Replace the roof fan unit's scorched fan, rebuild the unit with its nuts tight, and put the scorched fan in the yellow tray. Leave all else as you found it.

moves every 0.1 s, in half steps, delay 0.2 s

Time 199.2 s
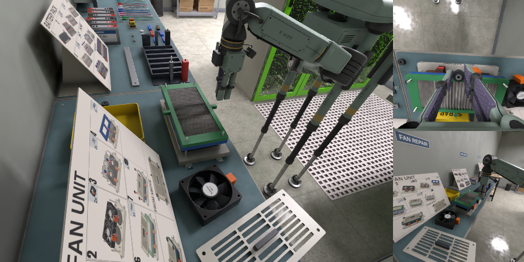C544 R530592391500600500537500407024e615562393

R485510494
R473518490500502500500
R477524493
R491520497
R500510500500500500500
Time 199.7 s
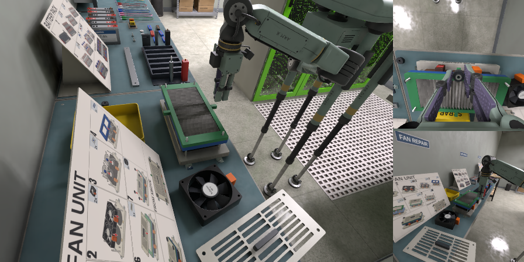C544 R527594390500600500536500407024e612563394

R500504500
hold
hold
hold
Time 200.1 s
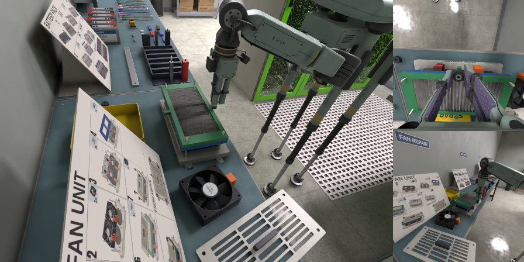C544 R526596390500600500536500407024e612564393

R500502500
R500506500
R500510500
R500512500
R502512499
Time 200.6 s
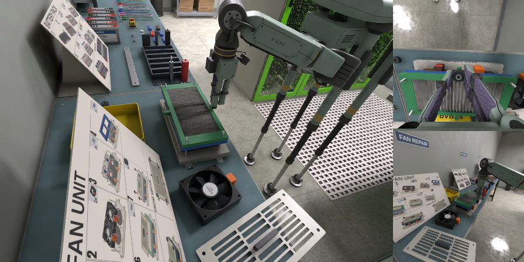C544 R526597390500600500536500407024e612565393

R501510497
R499508498
R500506500
hold
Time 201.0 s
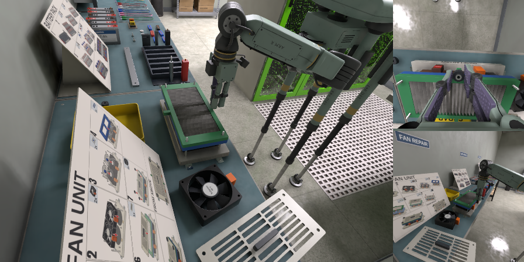C544 R526599390500600500536500407024e612566393

R500500500
hold
hold
hold
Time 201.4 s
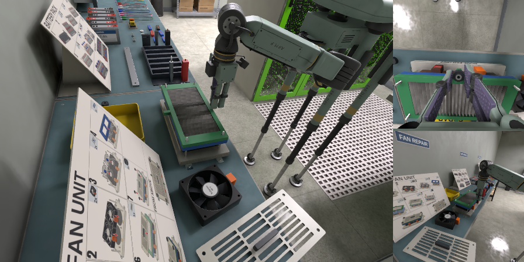C544 R526600390500600500536500407024e612566393

hold
hold
R500500500500500500518
hold
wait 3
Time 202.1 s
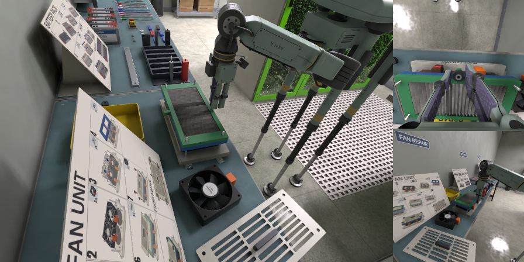C544 R526600390500600500536500407037e612566393

hold
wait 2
R500498500499500503500
R500494500498500507500
R503490501496500514500
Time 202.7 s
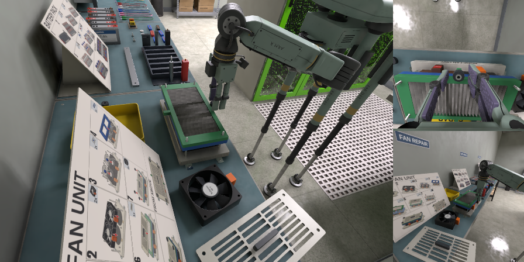C544 R526600390500600500536500407042e613566393

R505488503494502519500
R507488502490502528500
R508488504489500535500
R511492503487500538500
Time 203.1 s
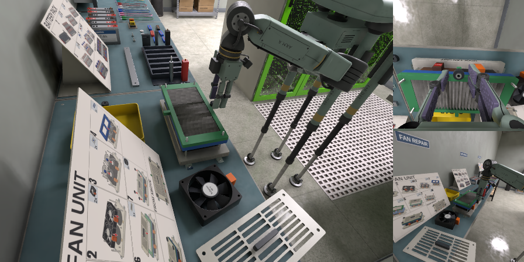C544 R527597390486599495535500406042e621566391

R511496503487502538500
R509500501486502540500
R507502502486500540500
R507504502488500540500
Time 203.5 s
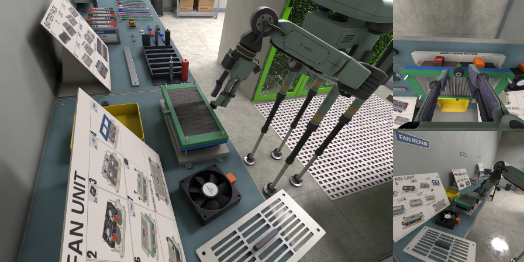C544 R529597391460591486535501406042e638573388

R507506502488502540500
R507506502485502539500
R505504503485502539500
R505506503486500540500
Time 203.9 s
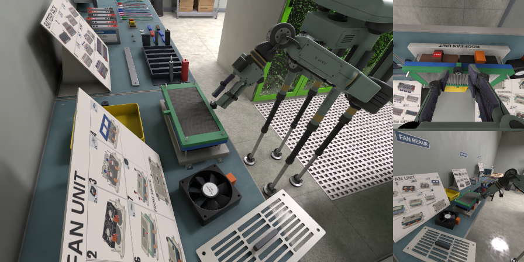C544 R530597391437574478534501406042e652584388

R506506500488500540500
R507508502485500539500
R505508503485502539500
R505508503486502540500
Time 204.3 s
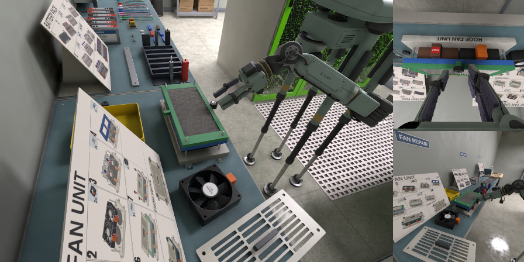C544 R531598391421555473533501406042e661596390

R504508501486500540500
R504510501485500539500e518630547
R504508501487500536500
R504508501489500531500
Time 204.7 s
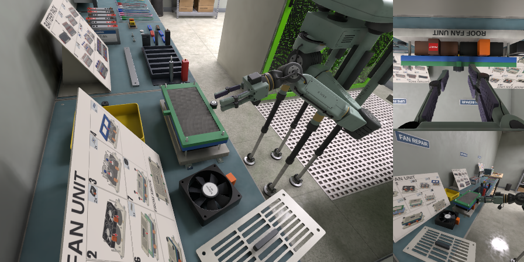C544 R533600392408524469532501405042e670624398

R503506501490500527500
R501506502492500521500
R500504500496500514500
R500502500498500507500
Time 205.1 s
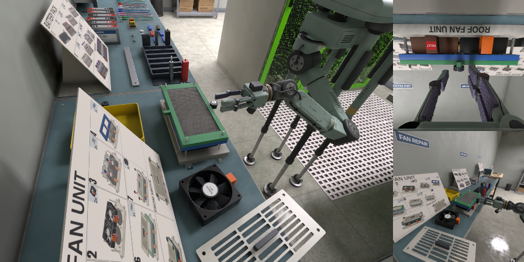C544 R533602392405503468532500405042e671643409

hold
hold
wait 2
R497500499
R495500497
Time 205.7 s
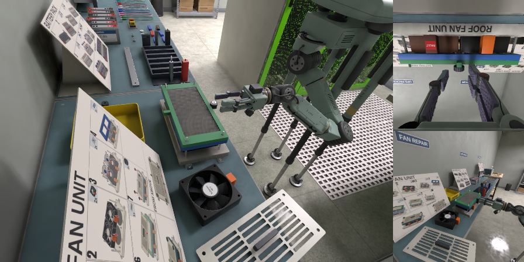C544 R533602392405500468532500405042e670646411

R490502495
R488502496
R488500496
R491500497
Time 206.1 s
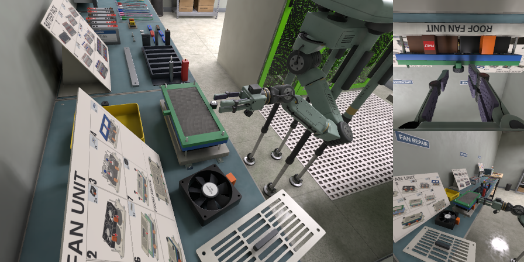C544 R531602391405500468532500405042e669646410

R490500495
R488502496
R491500497
R493500498
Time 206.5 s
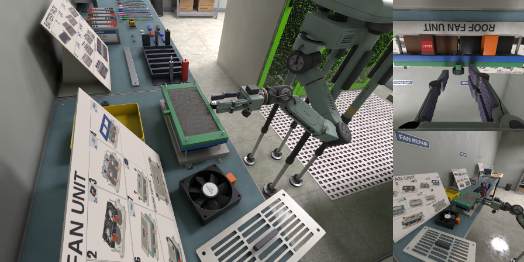C544 R529602391405500468532500405042e667646408

R495500497
hold
hold
hold
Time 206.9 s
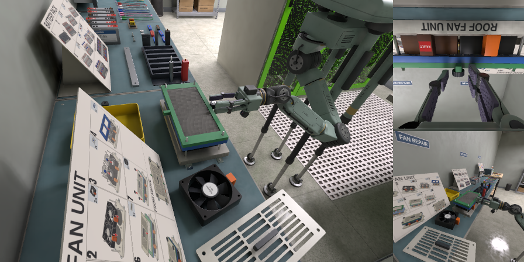C544 R528602390405500468532500405042e665646408

R500500500500500500473
hold
hold
hold
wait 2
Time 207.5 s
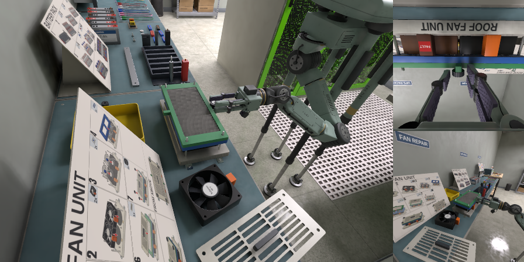C544 R528602390405500468532500405028e665646408

hold
hold
hold
hold
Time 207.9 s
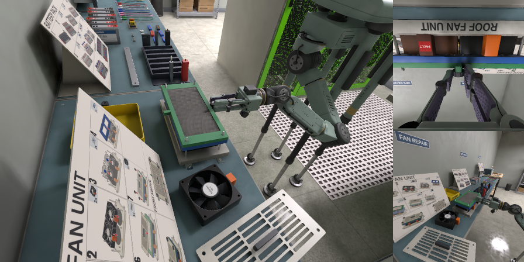C544 R528602390405500468532500405024e665646408

R500494500
R500488500
R500482500
R500478500502500499500
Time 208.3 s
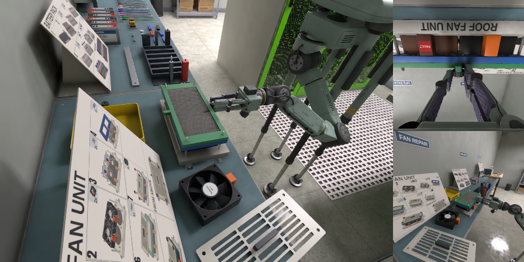C544 R528601390405500468532500405024e665645407

R500474500512500504500
R500474500528500510500
R500480500555500520500
R500486500581500528500
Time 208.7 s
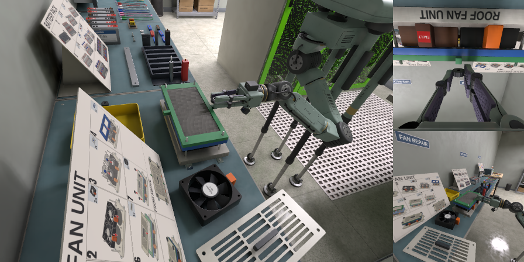C544 R528597390405500468532506406024e663644405

R500492500600500536500
R500496500607500538500
R500500500614500538500
R500500500616500539500
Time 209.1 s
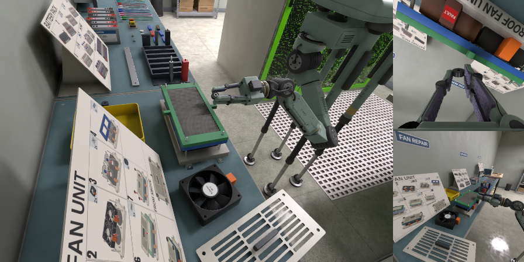C544 R528594390405500468525563426024e651657412

R500500500614498540500
R500500500616498539500
R500500500614500538500
R500500500612500539500e459522530
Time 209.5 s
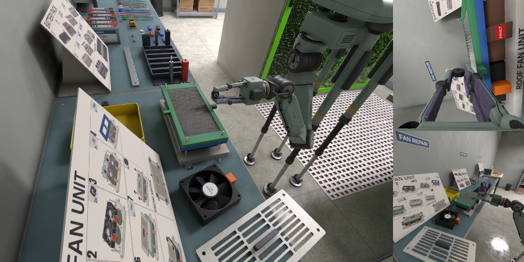C544 R528594390405500468501600498024e637668422

R500502500612500541500
R500500500609498538500
R500502500604500535500
R500504500595500534500
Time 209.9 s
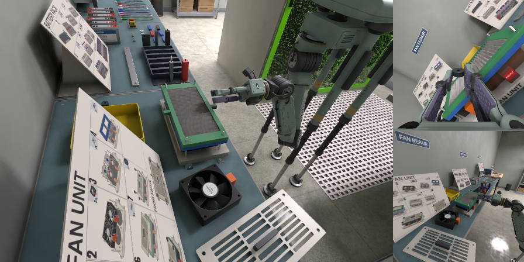C544 R528594390405500468476569569024e629672428

R499510498578500527500
R498512501557500519500
R500518500533500512500
R500522500
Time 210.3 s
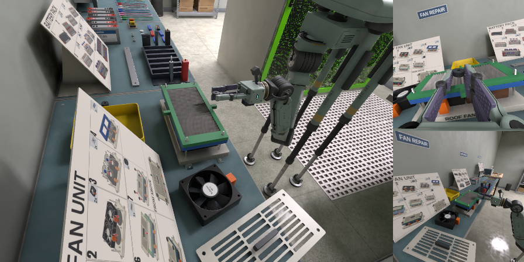C544 R528595390405500468468510594024e625675432

R500526500
R500526500
R500520500
R500514500
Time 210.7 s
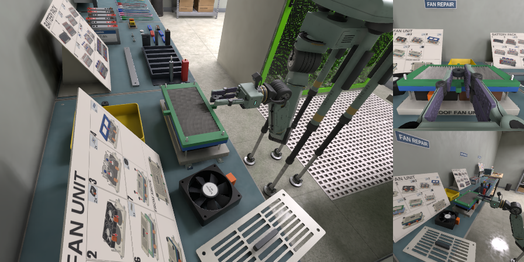C544 R528600390405500468468500595024e625678439

R500510500
hold
hold
hold
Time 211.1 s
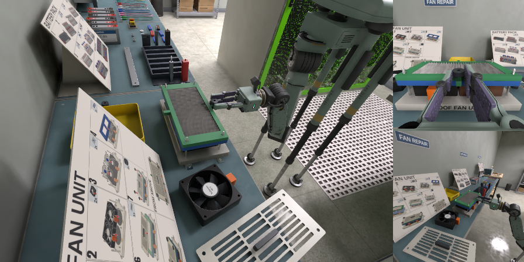C544 R528603390405499468468500595024e625679441

R500502500
R500504500
R500506500
R500506500
R500506500
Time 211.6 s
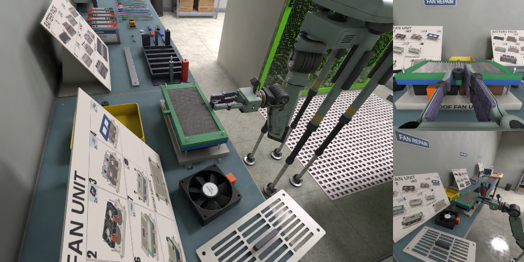C544 R528604390405500468468500595024e625679442

R500504500
R500504500
R500504500
R500500500
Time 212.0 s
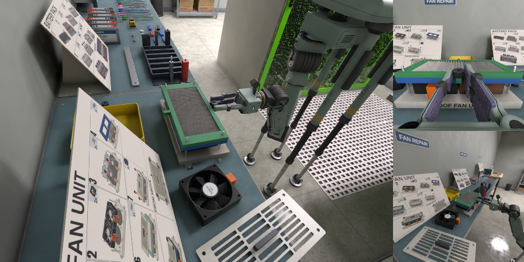C544 R528604390405499468468500595024e626679443

hold
hold
hold
hold
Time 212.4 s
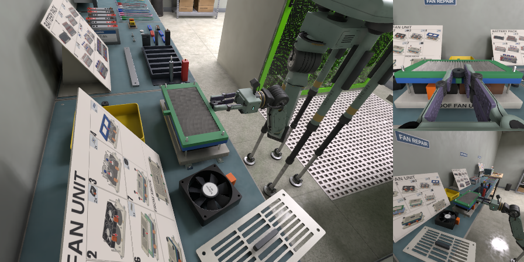C544 R528604390405500468468500595024e626679442

hold
R500500500500500500518
hold
hold
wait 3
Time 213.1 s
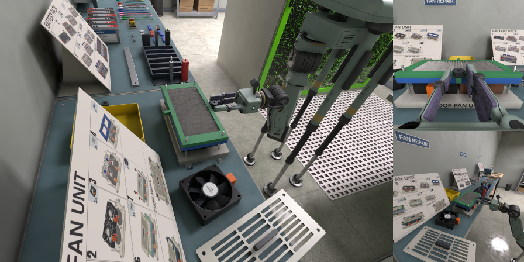C544 R528604390405500468468500595039e626679442

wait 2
R505500503
R510500505
R517498507503500495500
R523496507504500488500
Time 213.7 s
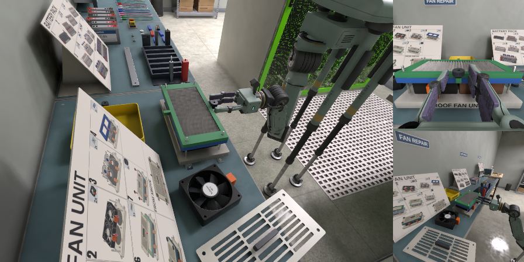C544 R529604391405500468468500595042e626680443

R525492506506500481500
R521492508508500474500
R513488506510500467500
R505486503513500464500
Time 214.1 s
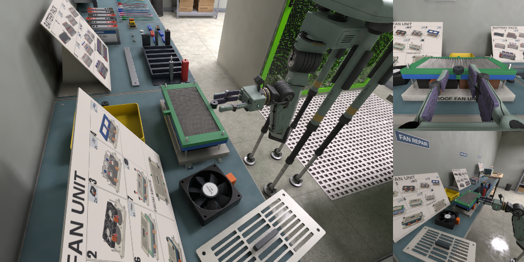C544 R533603392406510468468500595042e626676435

R500484500515500461500
R497484499514500460500
R496484499514500460500e479394399
R496484499514500460500e493382403
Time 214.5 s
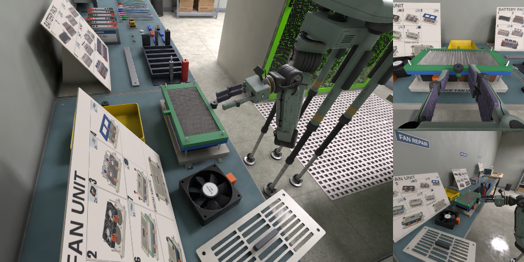C544 R534601393412536470467500595042e622660413

R495486497514500460500e507376413
R492484496514500460500e510368423
R492486496515502461500e510372440
R491488497513502462500e506374454
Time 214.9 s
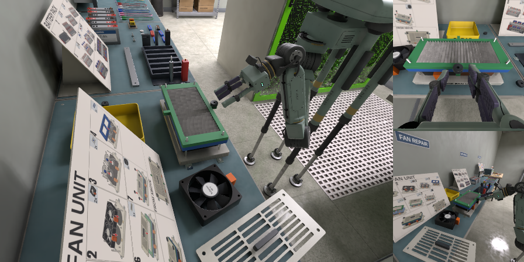C544 R533598392426562474467500594042e622634395

R488488496512500460500e498372463
R488490496512500460500e496376474
R486492496515500461500e489380485
R486492496515500461500e485380494
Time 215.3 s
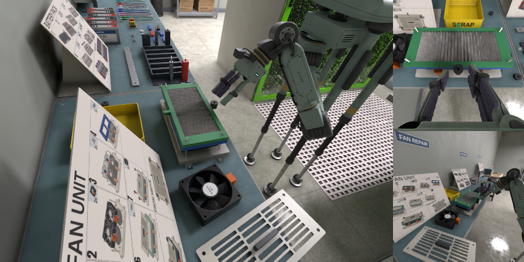C544 R531595391447582481467501595042e622609387

R486496496515500461500e476390504
R486496496513500462500e472392511
R488502496513500462500e464410518
R488498496512500467500e453424522
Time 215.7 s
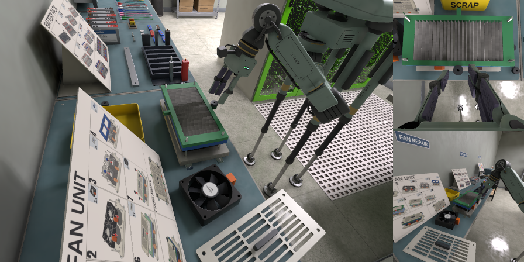C544 R528594390472596490467500595042e617585387

R489498497510502472500e457440523
R491500499508500479500e469450521
R495502497504500486500e484462516
R499500498502500493500
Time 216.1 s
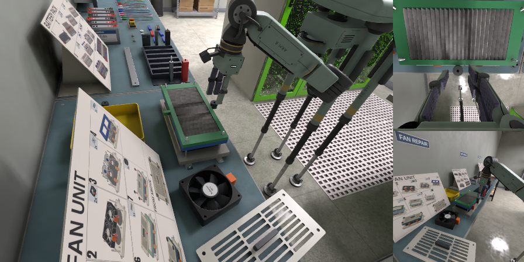C544 R526594390495600498468500595042e609572392

hold
hold
hold
R500504500e504492501
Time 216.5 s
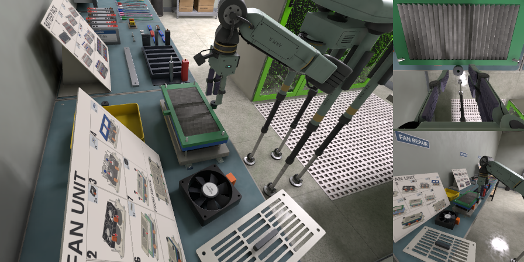C544 R526594389500600500468500595042e608569393

R500508500e509486501
R500510500e509488501
R500510500e511492501
R500512500e509490501
R502510499e509488501
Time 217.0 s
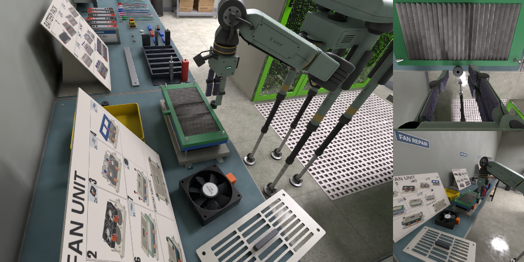C544 R526595390500600500468500595042e610567393

R502510499e509490501
R500512500e507490502
R500512500e504492501
R500510500
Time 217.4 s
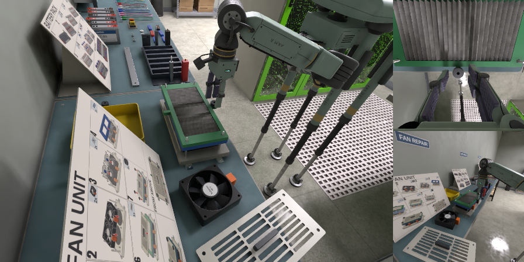C544 R526598390500600500468500595042e612565393

R500508500
hold
hold
hold
